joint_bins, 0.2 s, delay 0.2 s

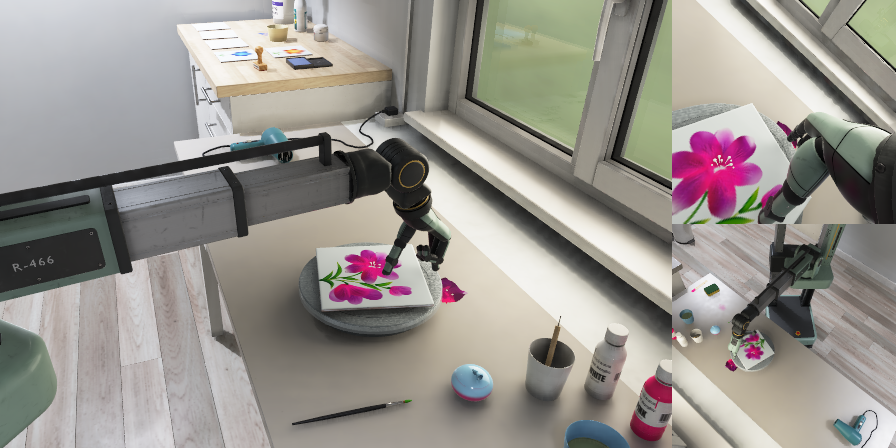R joints 41 91 141 147 2 -69 -6, 621 -471 81, -22 14 -97, 79 -56 -26, 72, tips 15 -12 123, 15 106 124, 6 44 74, -10 40 66. Torso joints 539. Camera -230 -701 677, 79 36 -50, 42 -91 0

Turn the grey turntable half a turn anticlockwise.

128 128 128 128 128 128 128 191 128 128 128 128 128 128 128 128 128 128 128 128 128
